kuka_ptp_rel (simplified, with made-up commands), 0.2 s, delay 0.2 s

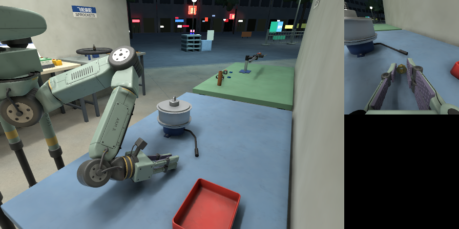R joints -33 113 120 129 130 115 -147, 709 53 826, 59 75 -29, 79 -62 0, 24. Torso joints 570. Base. Camera 851 -433 1234, -24 87 -43, 96 26 0

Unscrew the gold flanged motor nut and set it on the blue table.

GRIP(38.5)
